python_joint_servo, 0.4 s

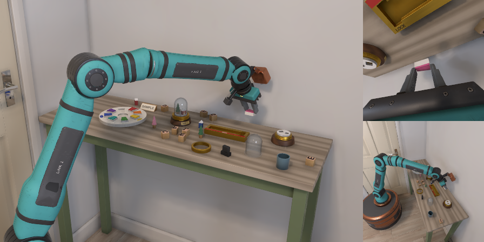R joints 39 20 80 14 48 -25, 795 -544 92, 52 -19 -83, 35 94 0, 35. Camera -723 -836 662, 86 34 -38, 37 -93 1
arm.servo_j([0.681, 0.345, 1.402, 0.242, 0.841, -0.440])
arm.gripper.move(0.035)

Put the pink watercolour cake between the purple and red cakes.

arm.servo_j([0.567, 0.224, 1.477, 0.080, 0.847, -0.139])
arm.gripper.move(0.029)
